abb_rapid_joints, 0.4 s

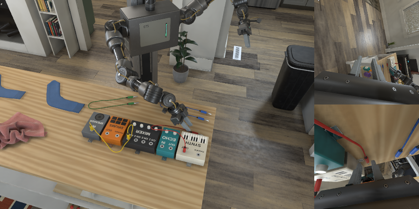R joints 73 9 -42 45 -67 -27 54, 772 -77 46, 45 46 -77, -71 70 0, 28. L joints 16 117 -12 127 -32 2 -12, 485 468 251, 75 -19 -64, 30 -76 58, 28. Torso joints 649. Base. Camera 1459 -566 1058, -64 28 -71, 40 92 0
T_ROB_R: MoveAbsJ [72.8,9.1,-42.0,44.7,-66.7,-27.3,54.3], vmax, fine, tool0;
T_ROB_R: g_MoveTo 28.1;
T_ROB_L: MoveAbsJ [16.3,117.0,-12.0,126.6,-31.5,2.3,-11.7], vmax, fine, tool0;
T_ROB_L: g_MoveTo 28.4;
Set_torso [648.8];
Set_base [0.0,0.0,0.0];

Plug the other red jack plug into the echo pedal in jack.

T_ROB_R: MoveAbsJ [73.3,5.4,-44.2,35.1,-59.9,-23.9,47.1], vmax, fine, tool0;
T_ROB_L: MoveAbsJ [16.3,117.1,-12.0,126.7,-31.5,2.2,-11.6], vmax, fine, tool0;
